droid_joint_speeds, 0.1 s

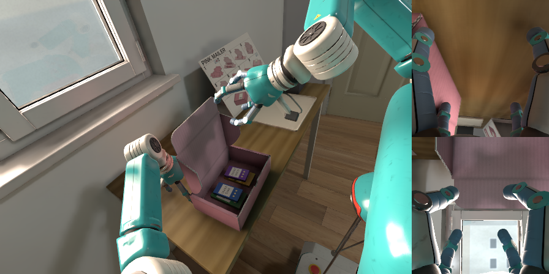R joints 137 40 -84 119 74 -87 62, 444 -7 1030, 82 5 -57, 36 73 58, 71, tips 0 -42 123, 43 0 123, 0 43 123, -44 0 123. L joints 79 36 -51 69 90 -87 -86, 580 105 782, -4 -37 -93, 66 69 -31, 126, tips 0 72 123, 72 0 123, 0 -72 123, -73 0 123. Torso joints 260. Base. Camera 205 341 1273, 57 -55 -61, -78 -59 -20

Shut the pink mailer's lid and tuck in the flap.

[-0.15, -0.05, -0.04, -0.71, -0.11, 0.24, -0.63, 0.51, 0.000, -0.061, 0.001, 0.043, 0.000, 0.001, 0.000, 0.039, 0.001, -0.032, 0.000, 0.001, 0.00, 0.00, 0.00, 0.00, 0.00, 0.00, 0.00, 0.00, 0.000, 0.000, 0.000, 0.000, 0.000, 0.000, 0.000, 0.000, 0.000, 0.000, 0.000, 0.000, 0.000, 0.000, 0.000, 0.00]
